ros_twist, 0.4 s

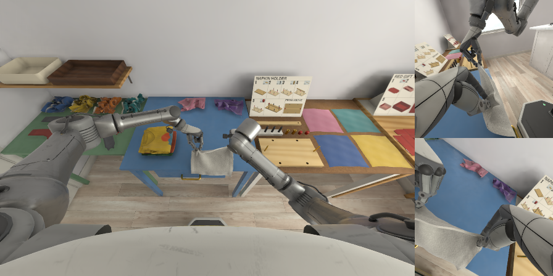R 533 -129 935, -21 7 -97, 98 0 -22, 0, tips 17 41 136, 18 57 136, 7 48 68, -11 47 60. L 529 54 923, -43 -14 -89, -13 99 -9, 0, tips 17 -42 134, 18 -59 135, 7 -48 68, -11 -47 60. Base. Head 0 54. Camera 129 0 1578, 58 0 -81, 0 -100 0

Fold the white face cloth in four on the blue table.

right_twist: {linear: {x: 0.090, y: -0.002, z: -0.021}, angular: {x: 0.00, y: -0.03, z: 0.00}}
right_gripper: {position: 0.000}
right_thumb: {thumb_x: 0.000, thumb_y: 0.000, thumb_z: 0.000}
right_index: {index_x: 0.000, index_y: 0.000, index_z: 0.000}
right_middle: {middle_x: 0.000, middle_y: 0.000, middle_z: 0.000}
right_ring: {ring_x: 0.000, ring_y: 0.000, ring_z: 0.000}
left_twist: {linear: {x: 0.093, y: 0.001, z: -0.018}, angular: {x: -0.01, y: -0.21, z: 0.00}}
left_gripper: {position: 0.000}
left_thumb: {thumb_x: 0.000, thumb_y: 0.000, thumb_z: 0.000}
left_index: {index_x: 0.000, index_y: 0.000, index_z: 0.000}
left_middle: {middle_x: 0.000, middle_y: 0.000, middle_z: 0.000}
left_ring: {ring_x: 0.000, ring_y: 0.000, ring_z: 0.000}
cmd_vel: {linear: {x: 0.000, y: 0.000}, angular: {z: 0.000}}
head: {pan: 0.00, tilt: 0.00}
